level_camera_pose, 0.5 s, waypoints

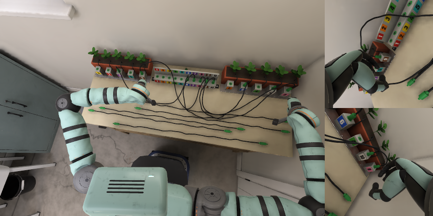R 515 787 205, 38 93 -4, 19 -3 98, 10, tips 15 23 90, 15 55 91, 6 36 62. L -199 789 331, -37 93 0, -17 -7 -98, 10, tips 15 -23 91, 15 -56 91, 5 -36 63. Base. Camera 940, -10 96 28, 99 10 0
R629697301538593496519497598010t500500500i500500500m500500500 L450697333463593500483493402010t500500500i500500500m500500500 B500500500

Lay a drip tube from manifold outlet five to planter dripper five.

R629698302537593496519497598010 L451698333462593500483493402011t500500499m501500500 B479540500
